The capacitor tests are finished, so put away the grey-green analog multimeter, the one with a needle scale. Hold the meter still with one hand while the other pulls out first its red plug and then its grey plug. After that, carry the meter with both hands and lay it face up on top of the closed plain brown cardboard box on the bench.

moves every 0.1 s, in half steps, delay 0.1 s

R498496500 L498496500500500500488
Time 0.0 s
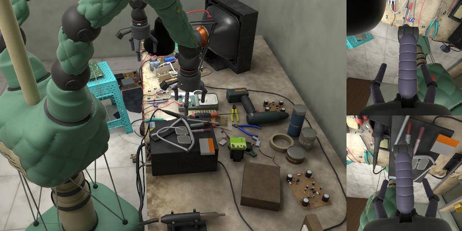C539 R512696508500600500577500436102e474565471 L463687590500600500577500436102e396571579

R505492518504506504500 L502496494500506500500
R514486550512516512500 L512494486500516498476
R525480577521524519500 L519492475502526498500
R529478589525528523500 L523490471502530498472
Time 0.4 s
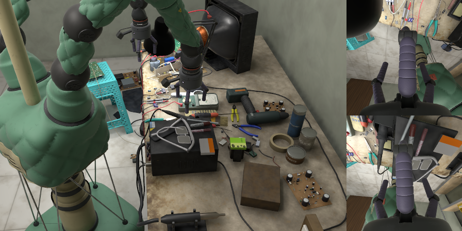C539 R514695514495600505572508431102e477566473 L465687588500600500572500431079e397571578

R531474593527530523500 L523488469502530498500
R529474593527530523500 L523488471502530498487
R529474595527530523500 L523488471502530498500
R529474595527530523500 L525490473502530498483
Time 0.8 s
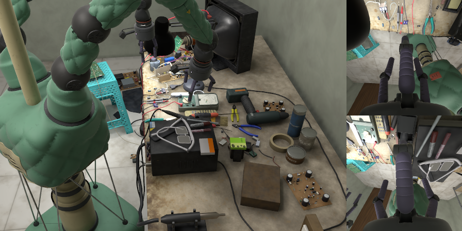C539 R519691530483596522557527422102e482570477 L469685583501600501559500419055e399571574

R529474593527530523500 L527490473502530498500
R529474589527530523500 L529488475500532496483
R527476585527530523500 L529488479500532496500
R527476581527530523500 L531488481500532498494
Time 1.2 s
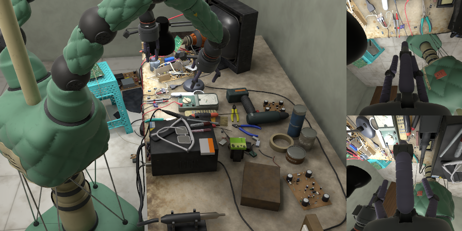C539 R524688545476589539538545419102e487575481 L475684579503600502543500410030e402571572

R527476585527530525500 L539488483502530498500
R531474589527530525500 L550488484502530498500
R533472597527530523500 L560486486502530498500
R537470603527532523500 L568486490502530498497
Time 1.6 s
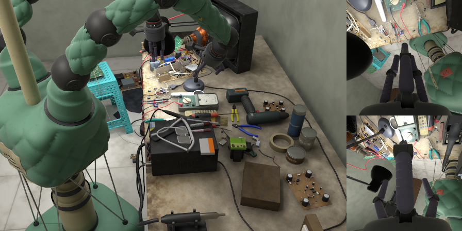C539 R530684560472578555516561422102e492581485 L483682576504600502526501403029e407573569

R537470605527532523500 L574484496502530496500
R537470601527532523500 L576484499502530496500
R533472597527530523500 L578486501502530496500
R531472593527530523500 L578486501502530498500
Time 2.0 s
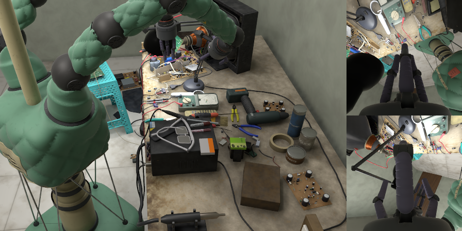C539 R537680578474565571494572431102e496587491 L496680576506600502508502400026e414579567

R524478573521524519500 L562488500500524498500
R515484544512516512500 L536492501500516498500
L512494500
hold
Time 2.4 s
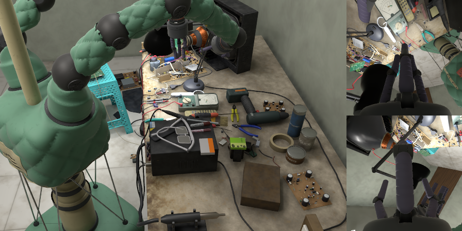C539 R540677587476557579480577439102e498591495 L504679576506600501497502400026e419584566

R496496500
hold
hold
hold
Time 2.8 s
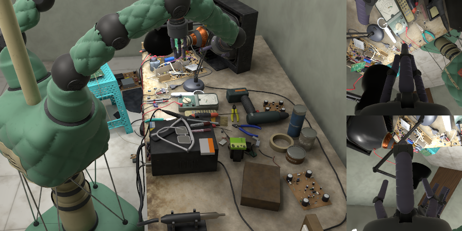C539 R540677587476556579480577439102e498591495 L504679576507600502497502400026e419584566

R494494498 L494494500
hold
R494494500
hold
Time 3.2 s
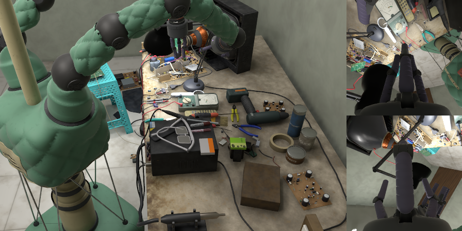C539 R540677587477556579480577439102e498591494 L504679576507600502497502400026e419584566

R496496500
hold
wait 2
R496504500e504512504 L496502500e504512500
R496514500e504522504 L496514500e504524502
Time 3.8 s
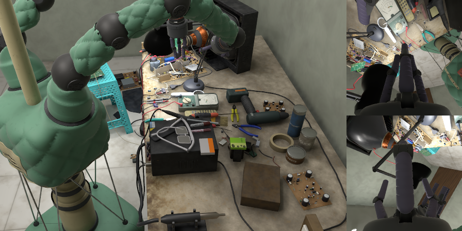C539 R540677587476556579480577439102e498591494 L504679576507600502497502400026e419584566

R498528500e504538504 L496528500e504538500
R498542500e506550504 L498544500e506548502
R498554500e506558504 L498554500e508556502
R496552500e506558504 L498554500e508556502
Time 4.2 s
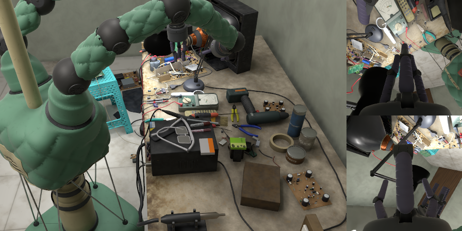C539 R540684587476556579480577439102e498597495 L504686576507600502497502400026e419590566

R496550498e504558502 L496552498e506556502
R498548498e502558502 L498548500e504556500
R496544498e502554502 L496544498e504554500
R498542500e502552502 L496542500e504554500
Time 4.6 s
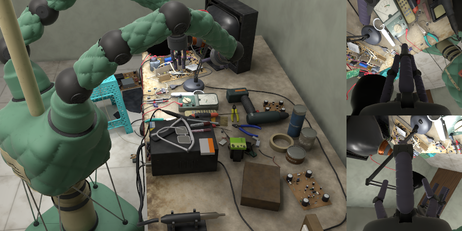C539 R540694587476556579480577439102e498606495 L504696576507600502497502400026e420599566

R498542500e504552502 L498542500e504552500
R498544500e504554502 L496546500e504554500
R496546500e502554502 L498546498e504556500
R498546500e502556502 L498546500e504556500
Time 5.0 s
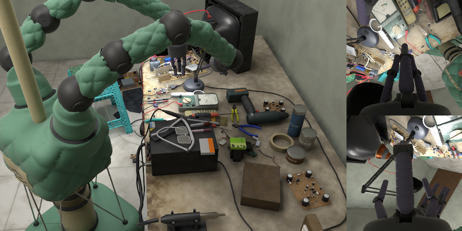C539 R540702587477556579480577439102e498614495 L504704576507600502497502400026e420607566

R496544500e502556502 L498544500e504556500
R496548500e502558502 L496548500e504558500
R498548500e502558502 L496548500e504558500
R496548500e502558502 L496548498e504556500
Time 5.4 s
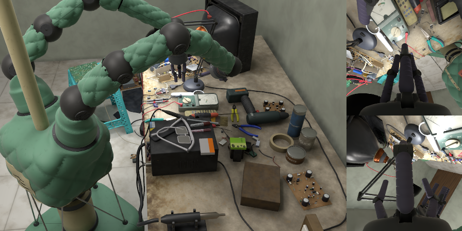C539 R540710587476556579480577439102e498623495 L504712576507600501497502400026e419615566

R498548500e502558502 L498548500e504558500
R498548498e502558502 L498548500e504558500
R498544500e502554502 L498546500e504554500
R498538500e502550502 L498540500e504550500
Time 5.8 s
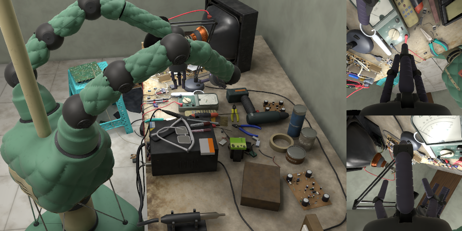C539 R540719587476556579480577439102e498632495 L504720576507600502497502400026e420624566

R498532500e500546500 L496534500e502548500
R496524500e500538500 L496524498e500540498
L498508500
hold
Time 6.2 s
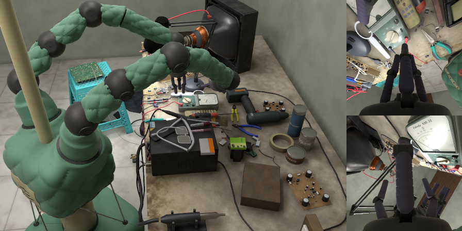C539 R540724587476556579480577439102e498638495 L504726576507600502497502400026e419630566

hold
hold
hold
R498498498
